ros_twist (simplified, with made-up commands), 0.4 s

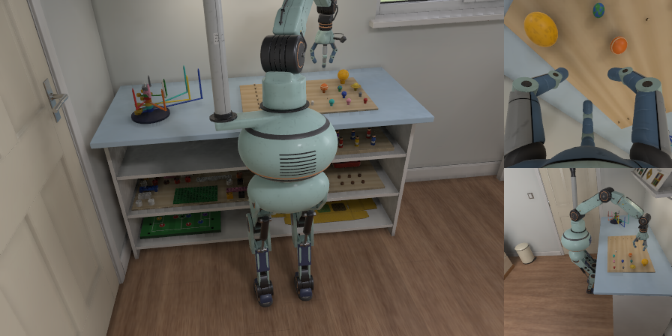R 534 -304 911, 0 1 -100, -31 95 1, 68, tips 0 -42 147, 36 21 147, -37 21 147. Base. Camera -1275 254 1536, 84 -9 -54, -14 -99 -5

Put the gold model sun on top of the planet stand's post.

twist: {linear: {x: 0.032, y: -0.216, z: -0.029}, angular: {x: 0.00, y: 0.01, z: 0.51}}
gripper: {position: 0.068}
thumb: {thumb_x: 0.000, thumb_y: 0.000, thumb_z: 0.000}
index: {index_x: 0.000, index_y: 0.000, index_z: 0.000}
middle: {middle_x: 0.000, middle_y: 0.000, middle_z: 0.000}
cmd_vel: {linear: {x: 0.000, y: 0.000}, angular: {z: 0.000}}
